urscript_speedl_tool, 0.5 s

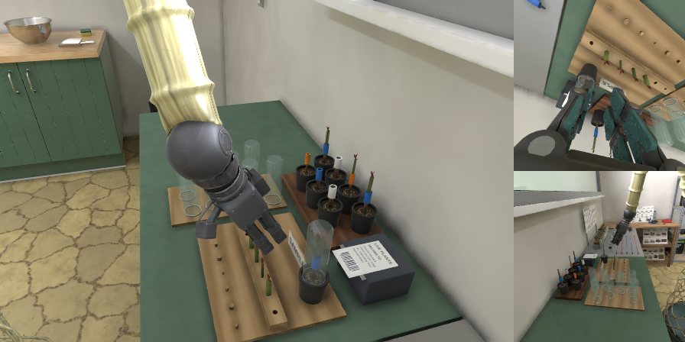R 20 442 468, 41 88 24, -50 0 86, 27. Base. Camera 644, 1 55 83, 100 -1 0

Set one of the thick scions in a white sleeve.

speedl(in_tool([0.014, -0.002, 0.131, 0.00, 0.00, 0.00]), a=5)
rq_move(194)
set_base([0.000, 0.000, 0.000])
